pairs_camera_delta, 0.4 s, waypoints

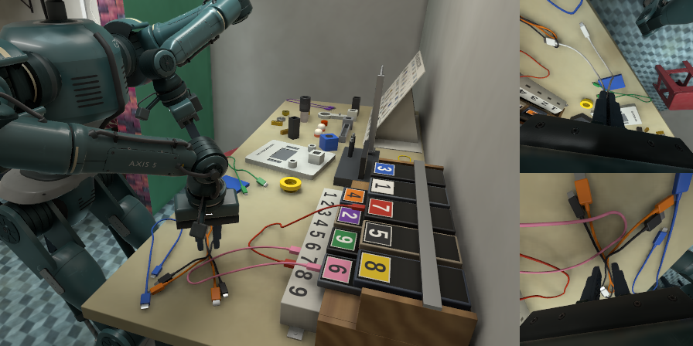R -102 137 752, -6 76 65, -98 9 -19, 20. L -149 -74 934, 34 77 54, -37 -41 83, 3. Base. Camera 503, 1 -89 -45

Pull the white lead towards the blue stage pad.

R: position x=-2 y=-39 z=+14 rotation rx=-5.4 ry=-10.0 rz=-7.9 | L: position x=+0 y=+0 z=+0 rotation rx=+0.0 ry=-0.1 rz=+0.0 grip=-3 | base forward=+0 left=+0 turn_left=+0.0
